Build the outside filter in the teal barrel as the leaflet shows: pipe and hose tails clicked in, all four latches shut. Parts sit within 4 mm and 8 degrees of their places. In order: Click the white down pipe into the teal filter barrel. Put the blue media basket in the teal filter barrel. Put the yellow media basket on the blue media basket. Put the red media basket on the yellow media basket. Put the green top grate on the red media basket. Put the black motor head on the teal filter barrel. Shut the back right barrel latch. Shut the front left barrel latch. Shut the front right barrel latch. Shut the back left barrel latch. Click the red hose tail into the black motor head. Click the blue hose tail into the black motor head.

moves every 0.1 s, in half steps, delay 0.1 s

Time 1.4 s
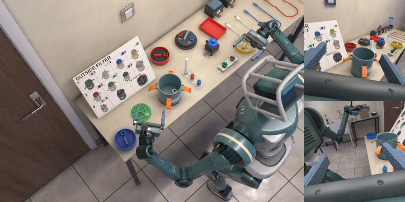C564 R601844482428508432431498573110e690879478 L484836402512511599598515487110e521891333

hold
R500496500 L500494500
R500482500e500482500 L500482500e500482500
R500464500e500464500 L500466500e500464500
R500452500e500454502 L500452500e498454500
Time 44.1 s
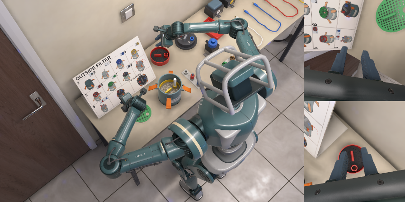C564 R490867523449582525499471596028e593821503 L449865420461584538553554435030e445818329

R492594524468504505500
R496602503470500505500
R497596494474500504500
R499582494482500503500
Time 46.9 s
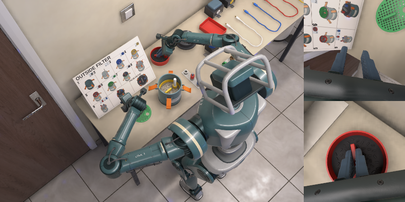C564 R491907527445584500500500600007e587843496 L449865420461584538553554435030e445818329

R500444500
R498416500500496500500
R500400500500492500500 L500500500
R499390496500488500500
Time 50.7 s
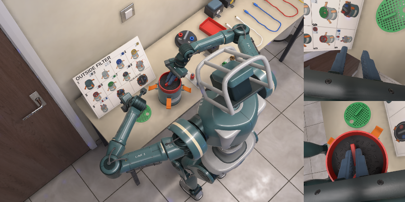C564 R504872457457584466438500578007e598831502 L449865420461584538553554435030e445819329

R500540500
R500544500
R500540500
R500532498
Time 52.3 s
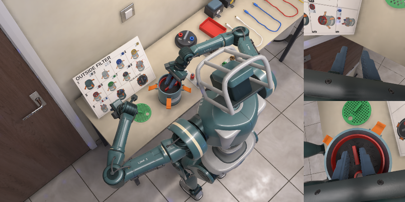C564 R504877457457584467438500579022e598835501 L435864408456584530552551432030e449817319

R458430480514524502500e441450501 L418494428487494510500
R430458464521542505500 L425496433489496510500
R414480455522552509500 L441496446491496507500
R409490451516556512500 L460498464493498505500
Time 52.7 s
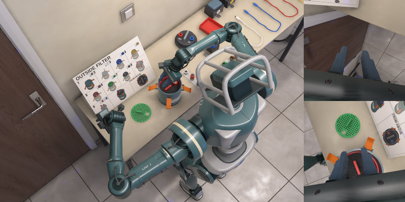C564 R493864452450585487457488590028e586826501 L418863393449583521551549429030e455814308

R409496447504554512500 L479498483
R409502445491550509500 L493500495
R412514445483546505500
R419530446476542502500
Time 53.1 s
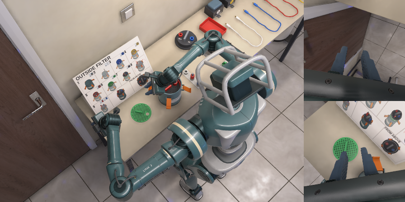C564 R473863441443582509495486599028e561826489 L414863390447583519550549429030e456814306

R441558459478534499500
R464586475486524498500
R484604488492514499500
R497608496496510499500 L500500500
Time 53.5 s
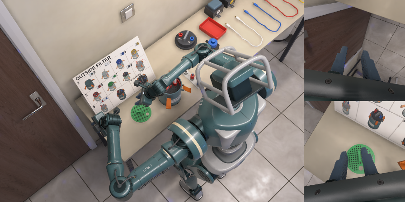C564 R462877433445583511518499598028e549834476 L414863390447583519550549428030e456814306

R502602500498506498500
R502592500498504498500
R502572500
R500550500
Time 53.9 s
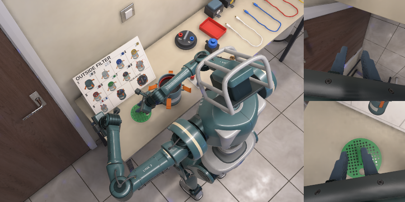C564 R462899433447584512522500598028e550845471 L414863390447583519550549428030e456814306

R500526500
R500510500
hold
hold
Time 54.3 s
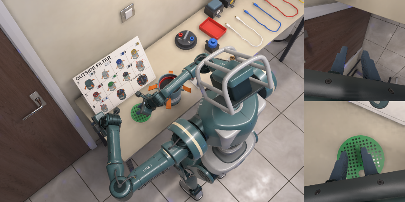C564 R462904433447584512522500598028e551848470 L414863390447583519550549429030e456814306

R503510506500504500500
R504520510500506500500e502502500
R504526510
R501526506
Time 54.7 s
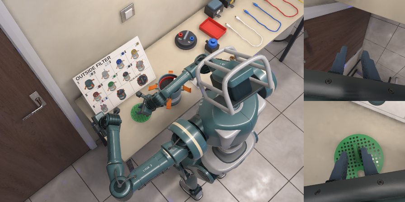C564 R462906435447584513525500597028e551849470 L414863390447583519550549429030e456814306

R500526502
R500520498
R500512498
hold
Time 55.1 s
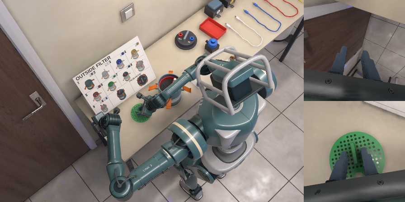C564 R462911435447584513525500597028e552851469 L414863390447583519550549429030e456814306

hold
R500500500500500500472
hold
hold
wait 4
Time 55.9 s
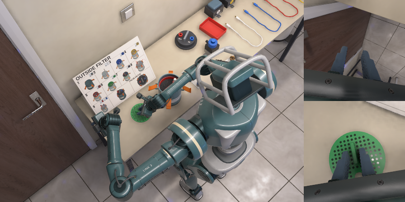C564 R462912435447584513525500597018e552851468 L414863390447583519550549429030e456814306

hold
hold
hold
R500474500
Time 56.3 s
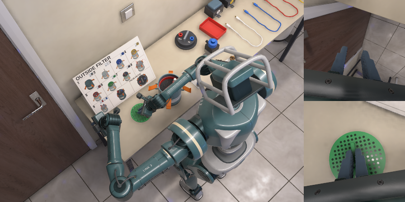C564 R462911435447584513525500597007e552851468 L414863390447583519550549429030e456814306

R500446502
R500418502
R500400502
R500390500
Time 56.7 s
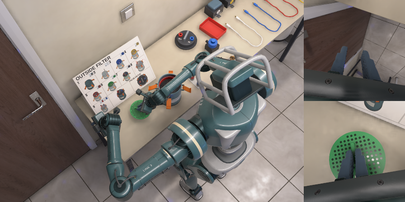C564 R462898435447584513525500597007e551847471 L414863390447583519550549429030e456814306

R500388502
R509390503502496500500
R525398504502488500500
R560426507500472500500
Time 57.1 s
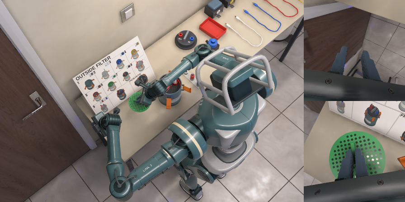C564 R464874435447584512522500598007e550836476 L414863390447583519550549429030e456814306

R591458510500458500500
R607484512500450500500
R611498511500448498500
R615504510498448498500
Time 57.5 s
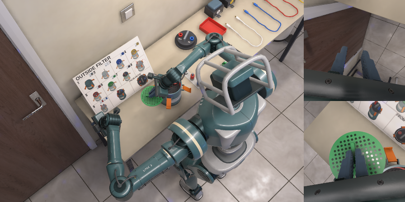C564 R483865437445584496491499600007e563831489 L414863390447583519550549429030e456814306

R615504510498446500500
R613504511498448500500
R607504510500452500500e610488529
R586504507500460500500e588486519
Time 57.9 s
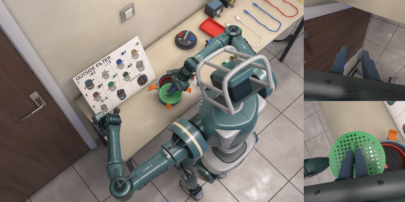C564 R507866439451584475455500589007e587832500 L414863390447583519550549429030e456814306

R559504505500472498500
R531504503500484498500
hold
hold
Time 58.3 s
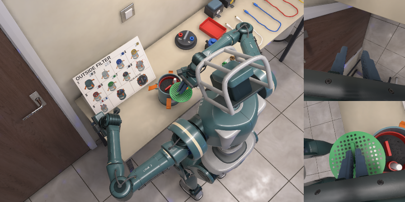C564 R518866440457584467439500579007e601829503 L414863390447583519550549429030e456814306

hold
R500500500
R498500502
R487500518
R472502539
R461502551
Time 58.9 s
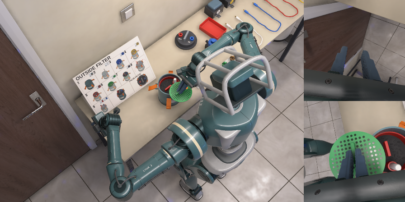C564 R517866442457584467439500580007e601829503 L414863390447583519550549429030e456814306

R458502555
R458502555
R461504551500502502500
R471512537
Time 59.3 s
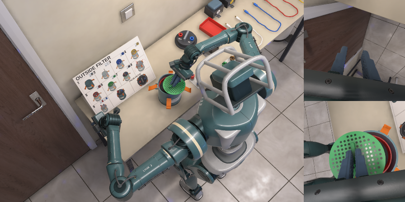C564 R509867453457584467439500579007e600829502 L414863390447583519550549429030e456814306

R485522521
R495528507
R498530502
R500530500
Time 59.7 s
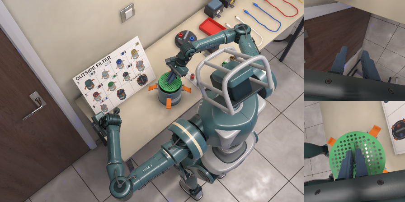C564 R505871459456584467440500580007e599832502 L414863390447583519550549429030e456814306

R500526498
R502516498
hold
hold
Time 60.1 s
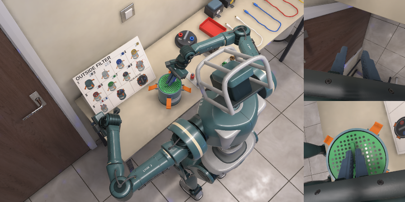C564 R505876458456584467440500580007e599834501 L414863390447583519550549429030e456814306

R500508500
R500514500
R500516500
R500514500
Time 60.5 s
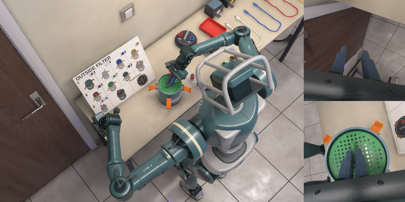C564 R505878458456584467440500580007e599835501 L414863390447583519550549429030e456814306

R500510500
hold
hold
hold
R502498500500500500516
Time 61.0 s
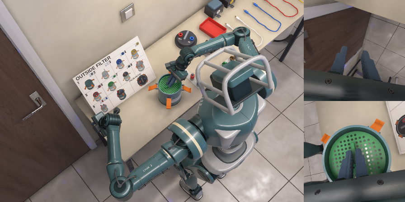C564 R505880459456584467440500580007e599836501 L414863390447583519550549429030e456814306

hold
hold
hold
R498486500
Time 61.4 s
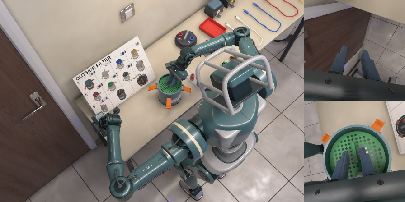C564 R505880458456584467440500580023e600836501 L414863390447583519550549429030e456814306

R498462500
R502440516501510496500e500460510
R511430543505526491500
R515440573508546489504
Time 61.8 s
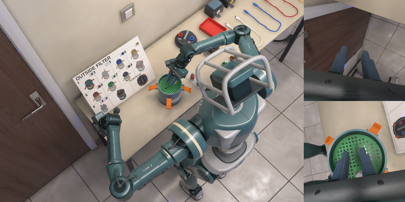C564 R505872460456584469442500582023e599831502 L414863390447583519550549429030e456814306

R521470598512564486500
R523494612514576488500
R526500615514580496500
R526500617510580502500
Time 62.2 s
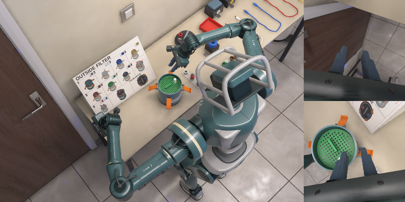C564 R510864479456590496483496598027e605823504 L414863390447583519550549429030e456814306

R526498617509580507500
R526498617505580509500
R528498617500580512500
R531500619496580515500e514500498
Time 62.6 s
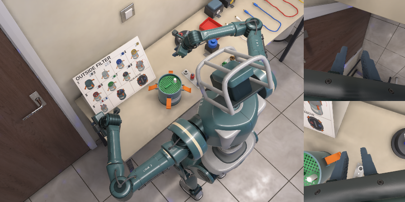C564 R516863504459587528542491590027e611823504 L414863390447583519550549429030e456814306

R530502617494578515500e508500499
R532504614493578517500e502502500
R532504612491578518500
R531508610490578516500
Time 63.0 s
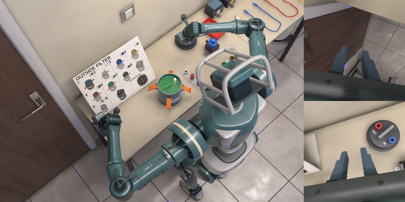C564 R523864530471584545586502552027e614823503 L414863390447583519550549429030e456814306

R531516607492580513500
R531536592495578507500 L500500500
R528564573499574496500
R522586547500562486500
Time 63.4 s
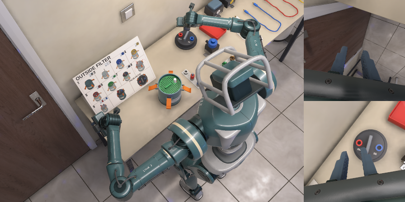C564 R531868552491585551599513495027e607825503 L414863390447583519550549429030e456814306

R513596518501544480500
R508588501501528480500
R503568495
R499542496501504496500
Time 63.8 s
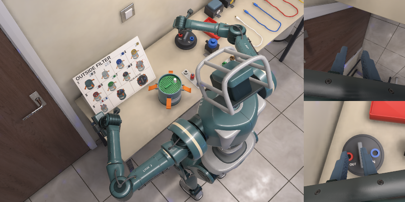C564 R535886558520584549592501460027e591832501 L414863390447583519550549429030e456814306

R500518498
hold
hold
R505512495500502500500
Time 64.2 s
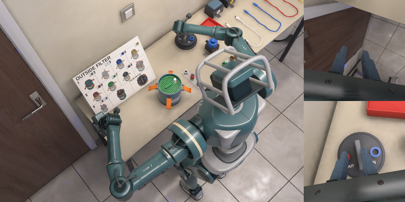C564 R535892558523584550591500458027e589835500 L414863390447583519550549429030e456814306

R511524490500506500500
R509530491
R501530496
R500532498
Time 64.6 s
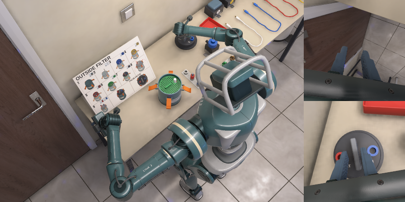C564 R536896556524584549590500456027e590837499 L414863390447583519550549429030e456814306

R500528500
R500518500
hold
hold
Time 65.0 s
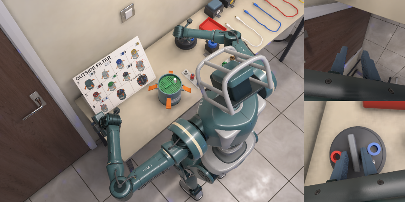C564 R536901556524584549590500456027e589839498 L414863390447583519550549429030e456814306

R500498500500500500474
hold
hold
hold
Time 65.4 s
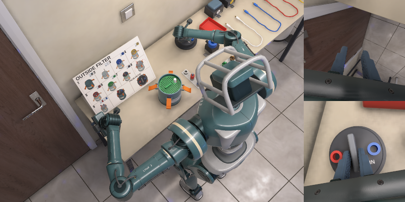C564 R536901556525584549590500456013e589839498 L414863390447583519550549429030e456814306

hold
hold
R500476502
R500448502
R498414502500496500500
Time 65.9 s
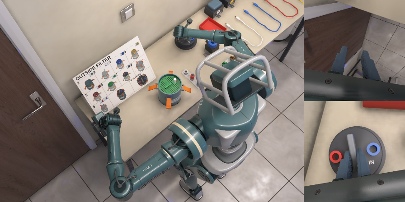C564 R536900556525584549590500456012e589839498 L414863390447583519550548428030e456814306

R496396499500492500500
R498386498502488500500
R497388492502484500500
R496398472502478500500e532452513
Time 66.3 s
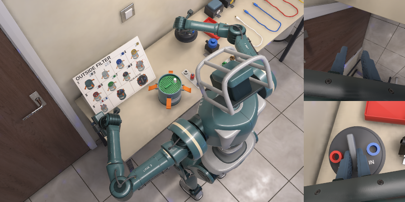C564 R536880556522584550592500461012e594830502 L414863390447583519550548428030e456814306

R492412447500472500500
R490436421500466500500
R487458403500462500500
R487482393500460500500
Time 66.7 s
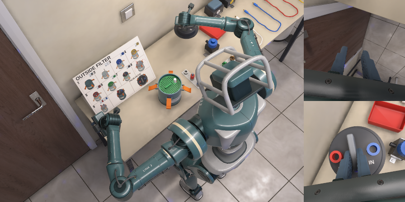C564 R534862546511584553598500480012e602822504 L414863390447583519550548428030e456814306

R487492391500460500500
R487498389500462500500
R487500389500462500500
R486500387498462500500
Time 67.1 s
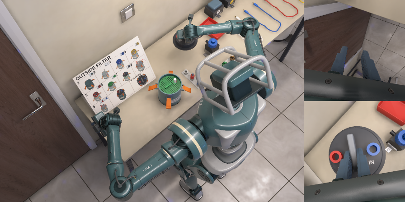C564 R531859523495584554600500510012e607822504 L414863390447583519550548428030e456814306

R486500387498460500500
R486500387500460502500
R486500387500462502500e476502500
R487500389500464500500e464498500
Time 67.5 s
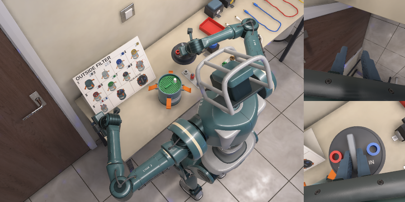C564 R528860499479584551593500538012e606824504 L414863390447583519550548428030e456814306

R488498397500464500500
R489498419498472500500
R493498442498480500500
R497498470
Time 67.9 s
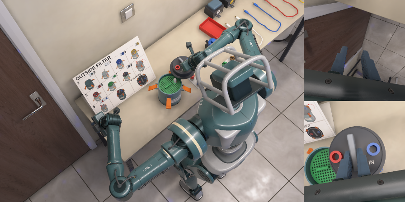C564 R525860478468584544580500560012e598824503 L414863390447583519550549429030e456814306

hold
R500498498
hold
R497498496
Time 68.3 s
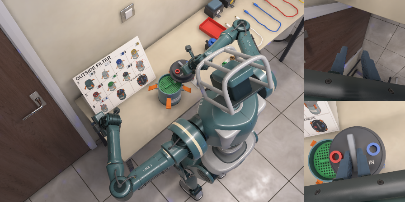C564 R525860474466584542578500563012e596824503 L414863390447583519550548428030e456814306

R481498485
R463498471
R451498459e427482487
R447498456e420470480
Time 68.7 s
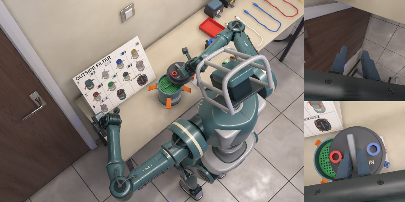C564 R519861470466584542578500563012e590825502 L414863390447583519550548428030e456814306

R447498456e424460477
R451500459500502502500e431470474
R465508471e454490481
R481518483
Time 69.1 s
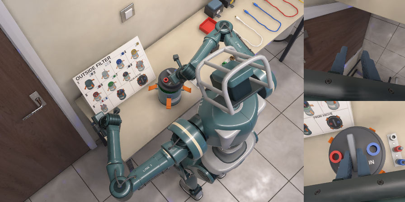C564 R508861461466584542578500562012e574818497 L414863390447583519550549429030e456814306

R493524493
R499522496
R502514498
R500508500
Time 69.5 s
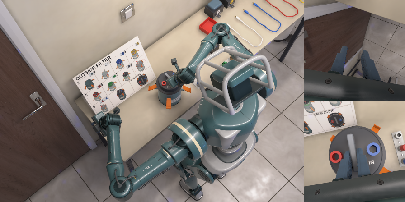C564 R506866460465583543579500562012e570821495 L414863390447583519550549429030e456814306

hold
hold
R500498500500500500500
hold
hold
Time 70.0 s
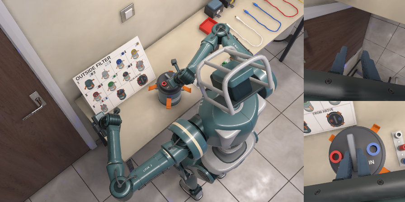C564 R506867460466584543578500562012e570821495 L414863390447583519550549429030e456814306

hold
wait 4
R500498500500500500510 L504500501500500500520
R500500500500500500509 L526500510497502494500
R502498500 L552502522494506487500
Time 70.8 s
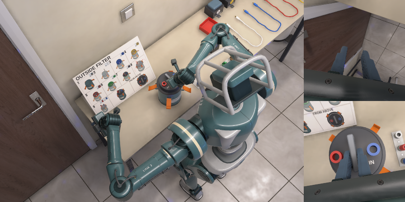C564 R506866460466584543578500562014e570821495 L414863390447583519550549429030e456814306

R500478502 L578502534491510481500
R499454506498496500500 L596502542490512477500
R504440528495478497500 L606504546490514475500
R512438551495458495529 L609504548492514473500
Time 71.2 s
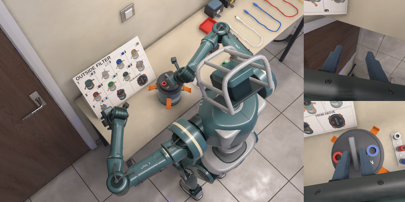C564 R506861460466584542578500563021e571819496 L430863396460590517551538423050e452815312

R518460574493438495500 L611502548492514473500
R519488584494426499500 L608500546492514473500e470504569
R519512584497426505500 L602502543492514473500e475504571
R518526578499430508500e624518503 L598502541494514475500e478506568
